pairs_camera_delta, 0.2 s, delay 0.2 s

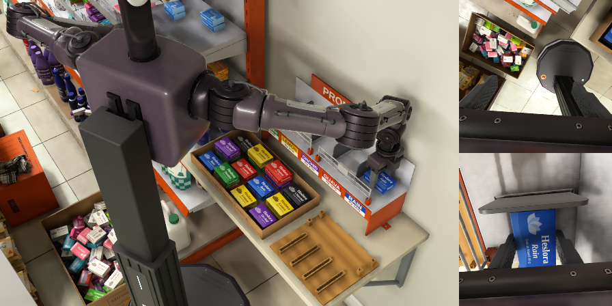R 474 81 1641, 5 70 71, 82 -43 37, 55. L -325 -153 1818, 5 70 72, 86 34 -39, 110. Base. Camera 2240, -5 -70 -72

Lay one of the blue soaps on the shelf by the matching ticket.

R: position x=+0 y=+7 z=+7 rotation rx=+0.1 ry=+0.1 rz=-0.1 grip=-3 | L: position x=-1 y=+0 z=+0
